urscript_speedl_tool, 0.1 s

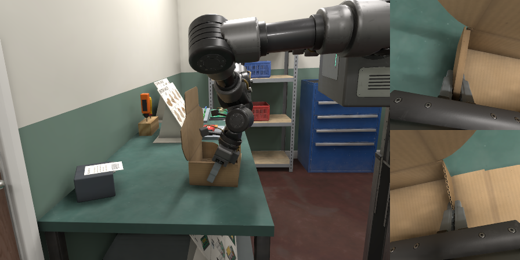R 85 359 1057, -41 91 8, 17 -1 99, 3. L 39 365 827, -42 90 9, 23 1 97, 10. Base. Camera 396, -1 24 97, 100 4 0

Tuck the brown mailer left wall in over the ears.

speedl(in_tool([0.000, 0.000, 0.000, 0.00, 0.00, 0.00]), a=5) # right
rq_move(255) # right
speedl(in_tool([-0.004, 0.000, 0.009, 0.00, 0.00, 0.00]), a=5) # left
rq_move(235) # left
set_base([0.000, 0.000, 0.00])
